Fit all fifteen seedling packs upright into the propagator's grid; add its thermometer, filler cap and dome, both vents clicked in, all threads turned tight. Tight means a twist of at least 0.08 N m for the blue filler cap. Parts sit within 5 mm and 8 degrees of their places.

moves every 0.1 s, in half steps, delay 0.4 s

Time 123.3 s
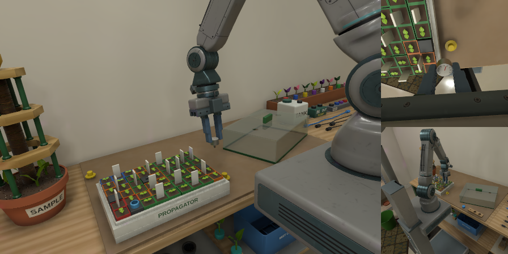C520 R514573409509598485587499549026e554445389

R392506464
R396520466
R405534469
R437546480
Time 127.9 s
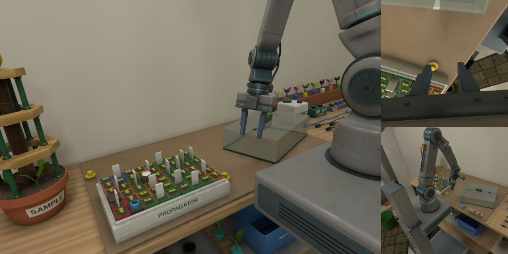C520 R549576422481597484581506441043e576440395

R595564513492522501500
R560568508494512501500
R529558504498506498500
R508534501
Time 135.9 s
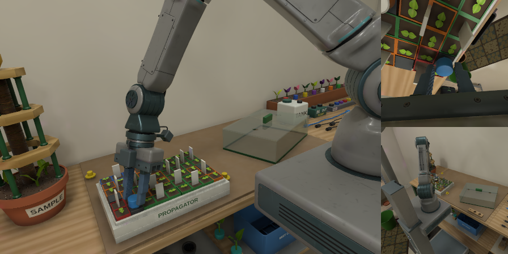C520 R465588364481594471584500446038e527460377

R501492496537500477500
R502494498543500474500
R500498502535486479500
R500500502521460489500
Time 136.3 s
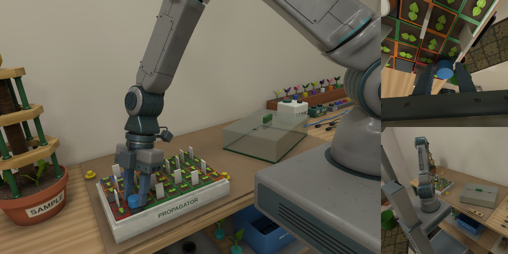C520 R465589364483595475584500445036e526461375

R503500504508430497500
R503500504502406500500
R502500502500390498500
R502502500502386498500
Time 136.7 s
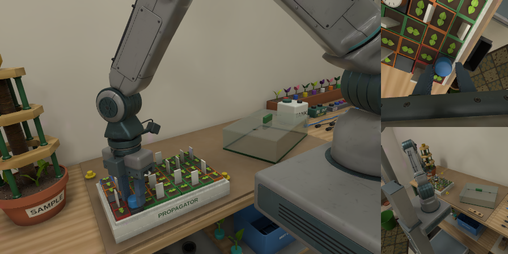C520 R466588364499600499587500451036e523462351

R500500500502386498500
R502500500500386498500
R500500502500386498500
R500502502500386498500
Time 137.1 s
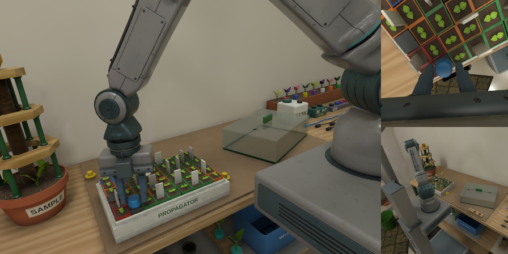C520 R466588364500600500599500517036e522462356

R500502500500384500500
R500502500500384500500
R502500502500386498500
R502500500502386498500e501512550
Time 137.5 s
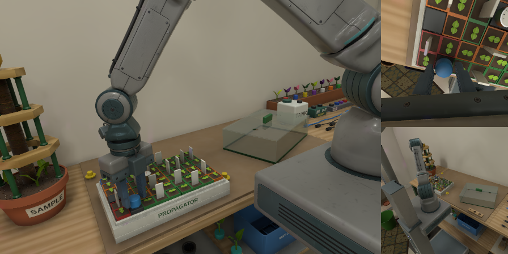C520 R466588364500600500564500577036e523462365

R500500500502386498500
R500502500500386498500
R500502500500386498500
R500500500500386500500
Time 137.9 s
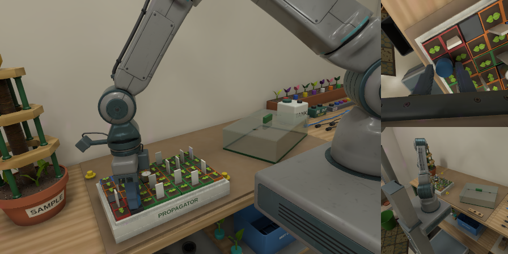C520 R466588364500600500479500598036e523463374

R500500500500386500500
R500502500500386498500
R500502500500384498500
R500502498500384498500
